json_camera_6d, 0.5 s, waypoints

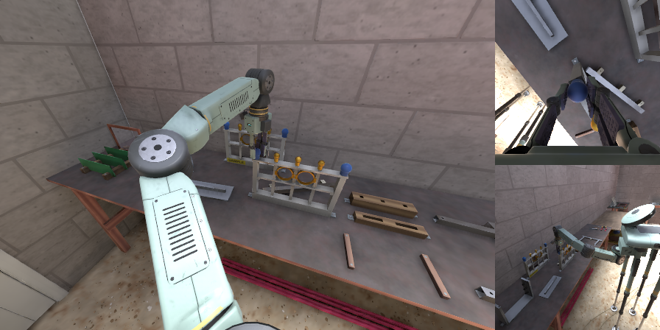R 36 -50 637, 0 82 57, 73 -39 57, 30. Base. Head 4 35. Camera 558, 0 -82 -57
{"arm": {"position": [0.036, -0.050, 0.637], "rotation": [-0.686, -0.414, 0.598, 0.728, -0.389, 0.565], "gripper": 0.030}, "base": [0.000, 0.000, 0.000], "head": [0.072, 0.602]}

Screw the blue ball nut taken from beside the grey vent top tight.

{"arm": {"position": [0.035, -0.050, 0.640], "rotation": [0.326, -0.536, 0.779, 0.945, 0.184, -0.269], "gripper": 0.000}, "base": [0.000, 0.000, 0.000], "head": [0.071, 0.603]}
